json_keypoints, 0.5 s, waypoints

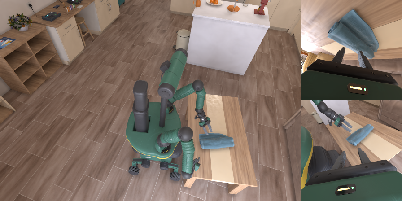R 328 -237 696, 35 74 -57, 91 -42 0, 45. L 493 94 560, 50 -46 -73, 68 73 0, 49. Base. Camera 49 -871 2103, -9 64 -76, 99 14 0
{"right": {"points": [286.9, -326.1, 764.6, 298.6, -223.0, 696.0, 357.9, -250.7, 695.8]}, "left": {"points": [432.9, 149.4, 647.6, 516.7, 119.4, 560.0, 469.7, 68.6, 559.7]}, "base": [0.0, 0.0, 0.000]}

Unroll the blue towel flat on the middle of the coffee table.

{"right": {"points": [287.1, -325.7, 764.7, 298.8, -222.7, 695.9, 358.2, -250.4, 695.8]}, "left": {"points": [438.4, 177.7, 645.7, 509.7, 133.9, 553.6, 456.6, 94.5, 555.0]}, "base": [0.2, 0.3, 0.000]}
